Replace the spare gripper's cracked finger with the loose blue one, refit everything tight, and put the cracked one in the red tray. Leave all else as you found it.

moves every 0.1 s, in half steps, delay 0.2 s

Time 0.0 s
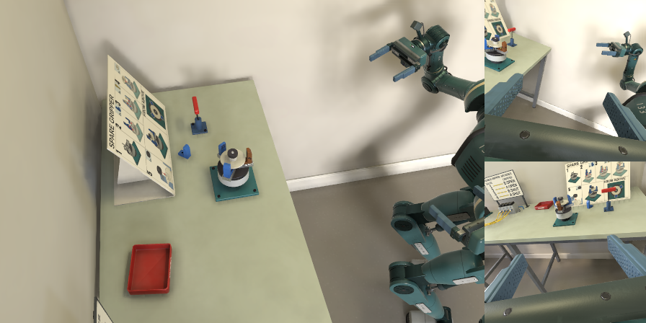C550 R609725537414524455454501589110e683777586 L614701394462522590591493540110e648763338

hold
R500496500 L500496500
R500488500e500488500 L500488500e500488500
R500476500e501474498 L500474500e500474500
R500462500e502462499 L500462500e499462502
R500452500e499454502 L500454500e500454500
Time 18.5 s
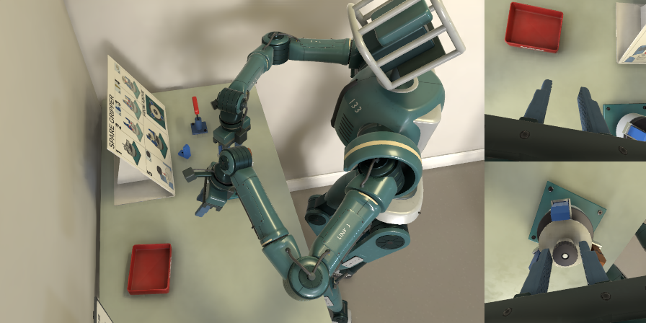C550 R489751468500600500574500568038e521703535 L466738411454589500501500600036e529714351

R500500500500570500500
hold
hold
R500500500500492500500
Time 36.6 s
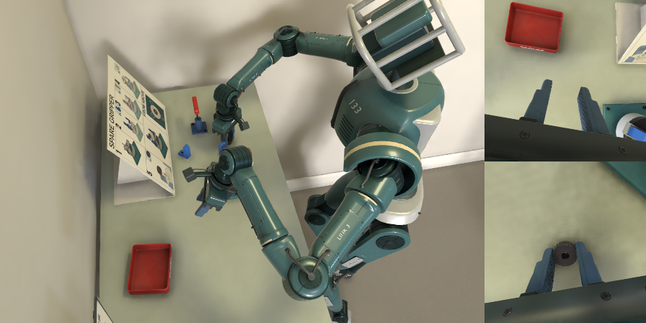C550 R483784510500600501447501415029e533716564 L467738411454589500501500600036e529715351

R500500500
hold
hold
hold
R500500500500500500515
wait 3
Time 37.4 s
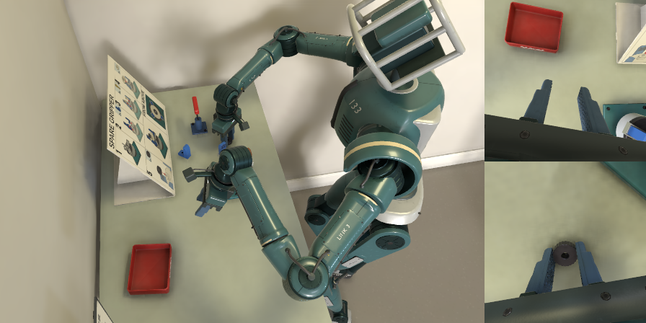C550 R483784510500600501447501415033e533716564 L466738411454589500500500600036e529715351

hold
hold
R500494500 L508500518500502500500
R502484500 L517502542500504500500
R502468500 L529502574500508498500
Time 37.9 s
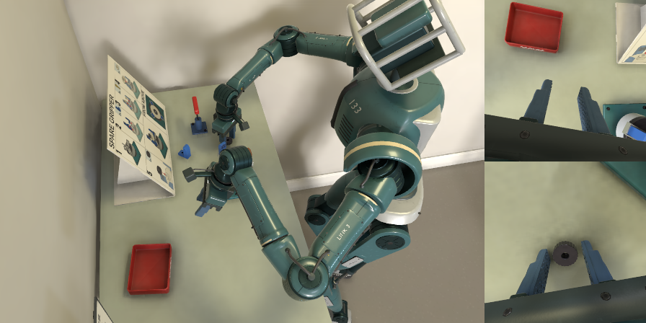C550 R483784510500600501447501415044e533716564 L467738411454589500500500600036e529715351

R500454500500502500494 L539502597500512498500
R496448500500512500500 L546504611500514498500
R496450502500528500500 L546504615500514498500e439494577
R494450504498556500500 L546502617500514498500e441474573
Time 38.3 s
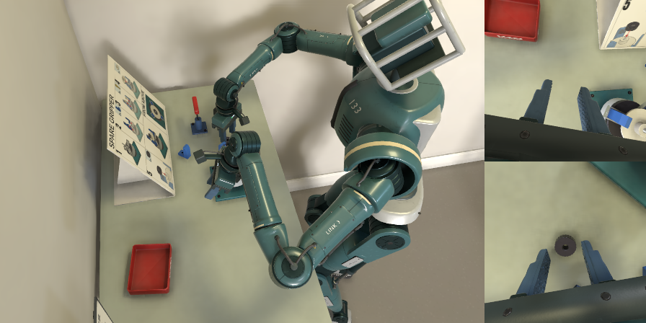C550 R483776510500600501446501416044e533714565 L473739428455589503507500600036e522718359

R492454508500582500500 L546502615500514498500e445462577
R488454508500596500500 L548504613500514498500e449460585
R488456506500600502500 L544504603500514498500e459460583
R488456508500604502500 L533502580500510498500e471470566
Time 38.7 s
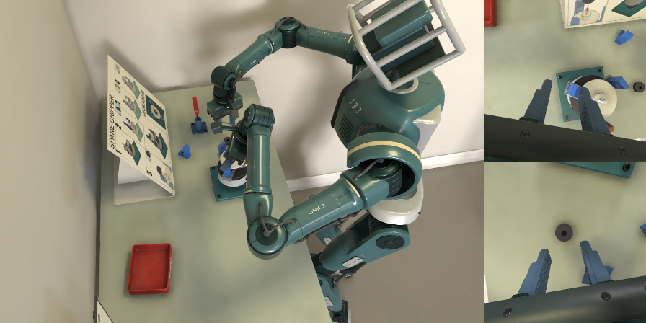C550 R482766511501600500414501449038e533709565 L483740453457590507517500598036e509714375

R486454508500606502500 L521500552502506500500
R488458508500604500500 L508502522
R486454506500604500500 L502498506
R488458508500604500500
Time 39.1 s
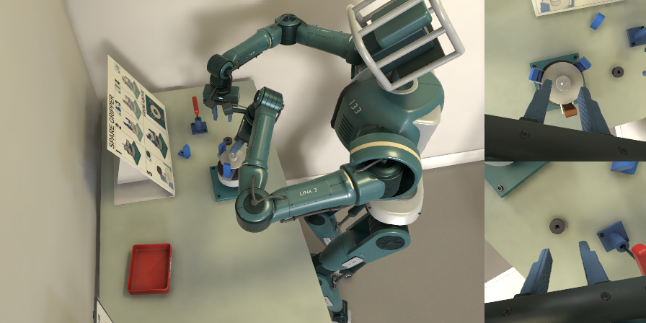C550 R479757513500600500402500521038e532706565 L489740468457590510523500597036e503708390

R486460508500604502500 L500500500500502498500
R480468512500602502500
R474480516500600500500 L500500500500500500500
R468490522500600500500
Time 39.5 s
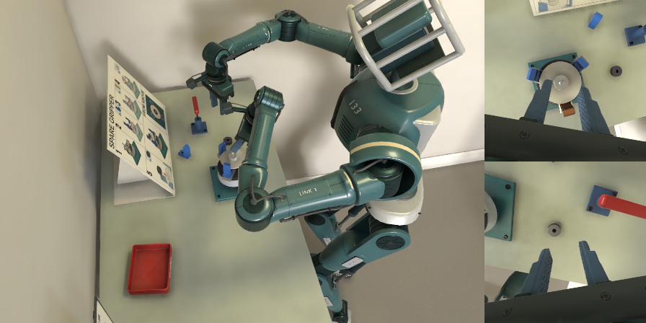C550 R476748515500600500444500583038e531702564 L489740468458590510524500597036e502708390

R464496525500602500500
R462500527500602502500
R460500527500602502500
R460500527500602502500
